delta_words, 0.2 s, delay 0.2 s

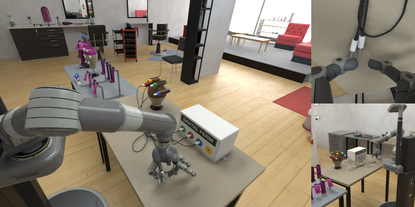R 70 685 471, 8 98 -17, 97 -5 22, 19, tips 0 -22 158, 30 124 157, 0 20 160, -30 124 157. Camera 724, 2 52 85, 100 -3 0

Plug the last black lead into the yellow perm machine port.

R down 26 near 4 tipaway 0 open 1t500500500i500500500m500501500r500500500
